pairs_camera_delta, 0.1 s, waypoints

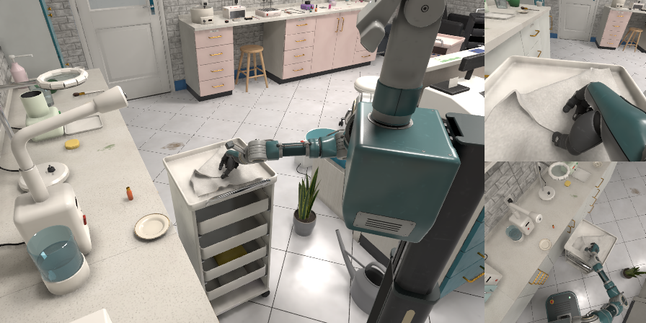R -82 41 1317, -52 74 42, -23 -60 76, 23, tips 15 21 124, 15 74 125, 6 44 75, -10 40 66, -21 39 60. Camera 1610, -1 -82 -57

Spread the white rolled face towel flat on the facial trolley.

position x=+0 y=+6 z=+4 grip=+1 thumb thumb_x=+0 thumb_y=-1 thumb_z=+0 index index_x=+0 index_y=+1 index_z=+0 middle middle_x=+0 middle_y=+0 middle_z=+0 ring ring_x=+0 ring_y=+0 ring_z=+0 little little_x=+1 little_y=+0 little_z=+0
